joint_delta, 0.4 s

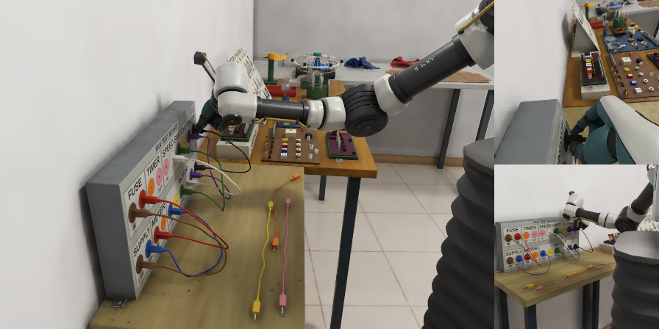R joints 25 40 70 -9 -88 139, 458 -678 175, 53 -39 -75, -73 -67 -16, 0, tips 9 39 123, 16 59 126, 7 45 63, -10 43 56, -22 42 51. Torso joints 396. Base. Camera 752 302 532, -37 -83 -42, -91 41 0

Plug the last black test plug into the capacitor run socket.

R464524560530464495511t503489500i499509499m500499505r500499502l501498502 B500500500
